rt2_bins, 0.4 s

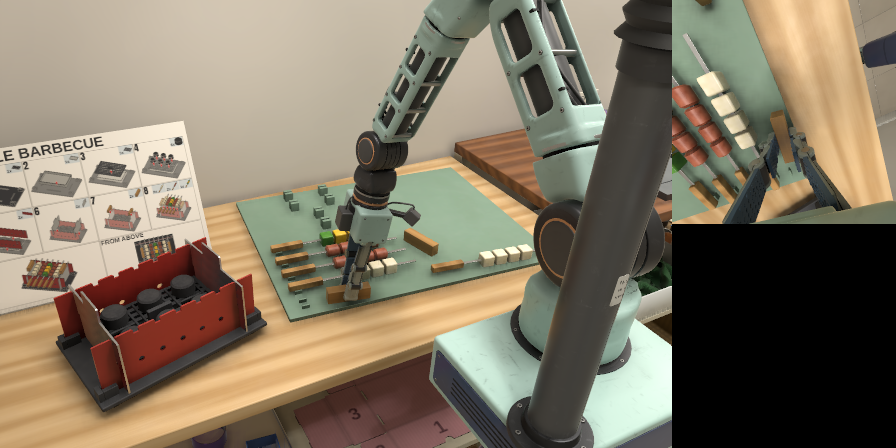R 433 114 880, 3 17 -98, -98 20 1, 19. Base. Camera -366 534 1575, 76 -37 -53, -43 -90 1

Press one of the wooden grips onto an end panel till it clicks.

0 128 129 177 128 128 128 255 128 128 128
